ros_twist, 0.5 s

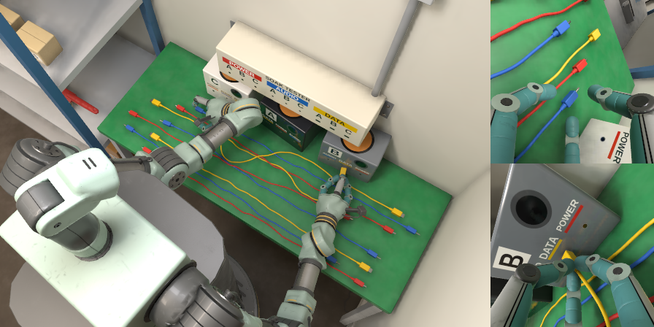R 588 -200 49, 92 27 -29, -28 -7 -96, 4, tips 0 -5 144, 9 6 146, -12 9 147. L 503 277 46, -8 74 -66, -7 66 75, 44, tips 0 30 147, 26 -15 147, -26 -15 147. Base. Camera 60 -323 1372, 27 26 -93, 63 -77 -3

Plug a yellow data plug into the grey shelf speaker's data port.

right_twist: {linear: {x: 0.003, y: 0.003, z: 0.001}, angular: {x: 0.00, y: 0.01, z: 0.00}}
right_gripper: {position: 0.000}
right_thumb: {thumb_x: 0.000, thumb_y: 0.014, thumb_z: -0.008}
right_index: {index_x: -0.017, index_y: -0.010, index_z: -0.012}
right_middle: {middle_x: 0.019, middle_y: -0.010, middle_z: -0.013}
left_twist: {linear: {x: 0.000, y: 0.000, z: 0.000}, angular: {x: 0.00, y: 0.00, z: 0.00}}
left_gripper: {position: 0.044}
left_thumb: {thumb_x: 0.000, thumb_y: 0.000, thumb_z: 0.000}
left_index: {index_x: 0.000, index_y: 0.000, index_z: 0.000}
left_middle: {middle_x: 0.000, middle_y: 0.000, middle_z: 0.000}
cmd_vel: {linear: {x: 0.000, y: 0.000}, angular: {z: 0.000}}
